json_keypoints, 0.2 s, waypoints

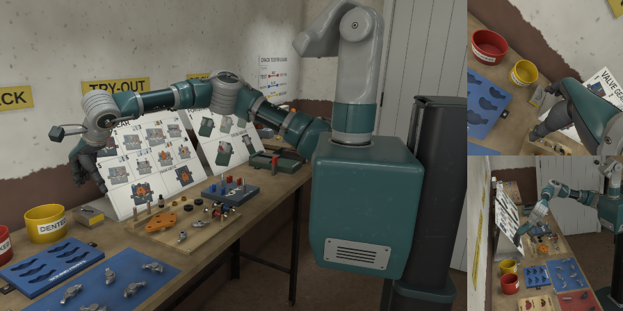R 669 -16 1000, -8 -9 -99, 95 -30 -5, 95, tips 15 -9 124, 21 98 126, 3 103 125, -13 103 122, -27 99 105. Base. Camera 92 629 1317, 28 -92 -29, -96 -29 0
{"arm": {"points": [679.0, -5.4, 1119.0, 614.3, 1.7, 1003.0, 723.5, -33.0, 996.7], "thumb": [14.7, -9.3, 123.9], "index": [20.8, 98.3, 126.5], "middle": [3.5, 102.6, 125.5], "ring": [-13.0, 103.4, 121.9], "little": [-27.3, 99.1, 105.0]}, "base": [0.0, 0.0, 0.000]}

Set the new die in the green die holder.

{"arm": {"points": [684.5, -7.6, 1112.3, 624.2, -8.8, 993.6, 735.4, -38.9, 993.4], "thumb": [14.8, -8.8, 124.4], "index": [20.9, 102.4, 125.7], "middle": [3.5, 102.7, 125.4], "ring": [-12.9, 103.4, 121.9], "little": [-28.0, 102.1, 103.6]}, "base": [-0.1, -0.2, 0.000]}
